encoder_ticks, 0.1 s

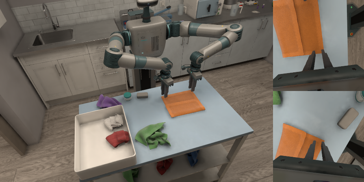R joints 103 16 -111 115 -85 70 -8, 490 -12 888, 0 0 -100, -97 -23 0, 25. L joints 99 45 -108 125 89 -77 -12, 492 203 887, 0 0 -100, -100 2 0, 28. Torso joints 664. Base. Camera 1363 -387 1761, -74 14 -66, 25 96 -7
3222,2235,790,3353,1077,2840,1953,25,3180,2559,823,3471,3059,1173,1916,28,664,0,0,2048

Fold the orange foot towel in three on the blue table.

3216,2234,783,3367,1060,2830,2056,25,3171,2560,819,3477,3048,1177,1922,28,664,0,0,2048
